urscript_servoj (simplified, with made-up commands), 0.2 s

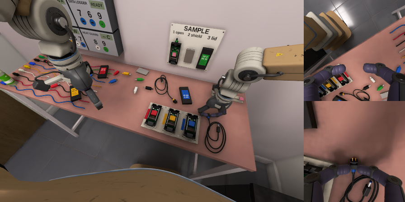R joints 102 19 -127 92 -57 10 -112, 410 -216 10, -1 0 -100, 8 -100 0, 11, tips 0 -15 130, 0 12 131. L joints 134 35 -111 133 -70 30 56, 289 233 206, 0 0 -100, 64 77 0, 32, tips 0 25 130, 0 -24 131. Torso joints 603. Base. Head 9 54. Camera 89 12 526, 58 9 -81, 16 -99 0
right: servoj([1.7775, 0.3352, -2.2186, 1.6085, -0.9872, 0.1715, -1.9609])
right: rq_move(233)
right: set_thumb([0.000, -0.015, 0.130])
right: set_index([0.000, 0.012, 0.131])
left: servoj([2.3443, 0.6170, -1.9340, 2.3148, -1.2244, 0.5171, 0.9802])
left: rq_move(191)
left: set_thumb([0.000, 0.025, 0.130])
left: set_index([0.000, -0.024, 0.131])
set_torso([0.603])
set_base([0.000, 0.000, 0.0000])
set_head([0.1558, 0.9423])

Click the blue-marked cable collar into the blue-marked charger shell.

right: rq_move(255)
right: set_thumb([0.000, -0.011, 0.128])
right: set_index([0.000, 0.007, 0.128])
set_base([0.000, 0.000, 0.0004])
